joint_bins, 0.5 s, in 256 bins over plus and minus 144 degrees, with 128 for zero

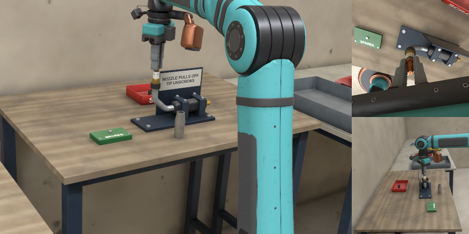R joints 16 9 83 0 88 136, 723 -186 1025, 0 0 -100, 48 -88 0, 14. Camera -413 630 1392, 73 -58 -35, -60 -80 7

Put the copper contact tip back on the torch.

128 128 128 128 128 144 0
